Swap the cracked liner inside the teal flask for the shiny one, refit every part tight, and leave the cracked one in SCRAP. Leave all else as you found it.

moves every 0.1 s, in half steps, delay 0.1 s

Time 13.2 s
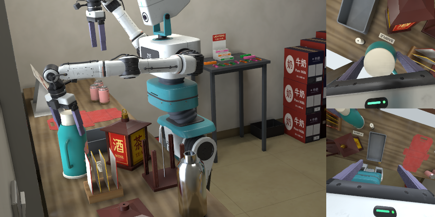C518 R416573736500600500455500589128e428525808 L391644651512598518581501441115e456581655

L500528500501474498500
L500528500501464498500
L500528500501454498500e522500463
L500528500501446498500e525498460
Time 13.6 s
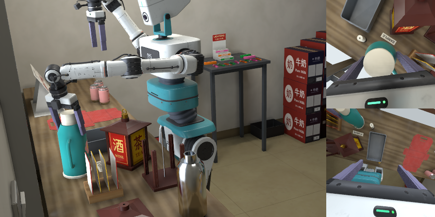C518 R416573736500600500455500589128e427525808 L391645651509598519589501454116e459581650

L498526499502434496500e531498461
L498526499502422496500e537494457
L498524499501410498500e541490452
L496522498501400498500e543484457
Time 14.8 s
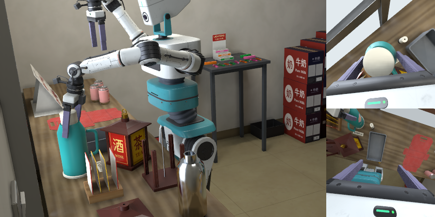C518 R416573736500600500455500589128e428525808 L390644650477597500506501600115e477564636

L502518496504396500500e475496524
L502518494504396500500e469510524
L502518494504394500500
L502518494504394502500
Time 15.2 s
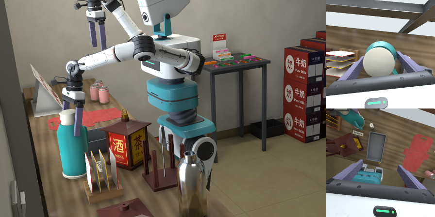C518 R416573736500600500455500589128e428525808 L390644650483597484435501576115e472561642

L503518493503394503500
L505518493503394503500
L504518495501394503500
L504518495499394502500
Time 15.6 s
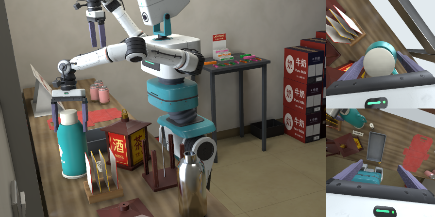C518 R416573736500600500455500589128e428525808 L390644650499598478400501509116e463564650

L504518495499394502500
L506518496499396502500
L506514496497408501500
L506510496497422501500
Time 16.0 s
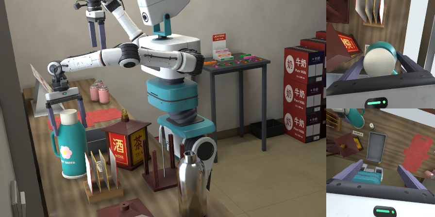C518 R416573736500600500455500589128e428525808 L391644650514598484423501437115e456571658

L505508498498440499500
L503506499498458499500
L501506503500476500500
hold
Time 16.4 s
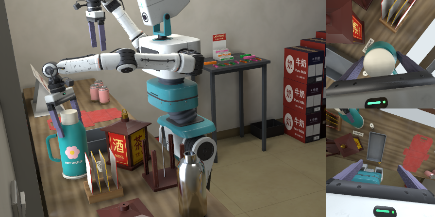C518 R415573736500600500455500589128e428525808 L391644649520598491458500409115e453576662

hold
L501510503500500500513
hold
hold
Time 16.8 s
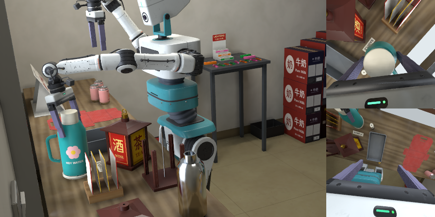C518 R416573736500600500455500589128e428525808 L391644649520598492461500408115e453576662

hold
L500500500
L500488500500512500500
L498476499500530500500
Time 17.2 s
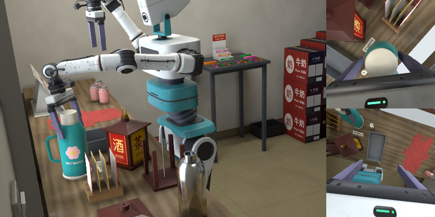C518 R415573736500600500455500589128e428525808 L391645650520598492461500408128e453576662

L499474497500550500500e515462491
L499480497498570499500
L499488497498588499500
L496496498500602500500
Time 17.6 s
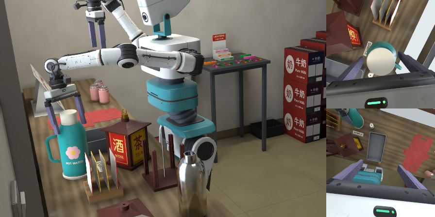C518 R415573736500600500455500589128e428525808 L391640649516598485431500428128e456569660

L496500498502608501500e541468454
L498500499500608500500
L498500499500608500500
L497500503500610500500e539492453
